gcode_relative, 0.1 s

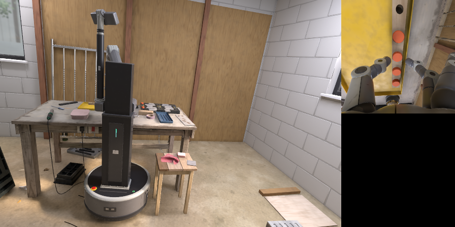R 577 261 67, 8 1 -100, 99 15 8, 37, tips 0 -31 176, 30 125 157, 0 29 178, -30 125 157. Base. Camera -1557 -324 600, 96 -6 -28, -3 -99 11

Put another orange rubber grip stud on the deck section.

G91 G1 X0.4 Y0.3 Z-6.7 A0.0 B0.0 C0.0 S37.5
